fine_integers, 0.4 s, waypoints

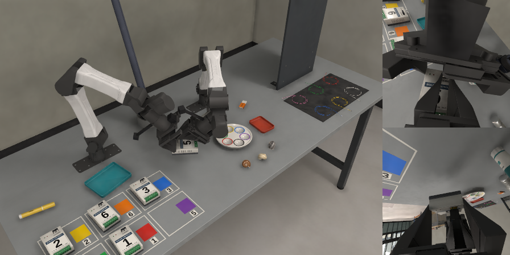R 298 -83 108, 34 54 -78, -81 58 5, 69. L 300 -61 140, -45 -55 -71, -81 59 6, 17. Camera 1183 -716 1060, -60 49 -63, 64 76 -2
29784,-8297,10825,-11262,22525,4666,6950,29952,-6096,14007,11060,-21156,3848,1664

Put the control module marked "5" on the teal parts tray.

29710,-8275,10840,-11256,22533,4663,5933,29952,-6096,13607,11089,-21022,3868,689
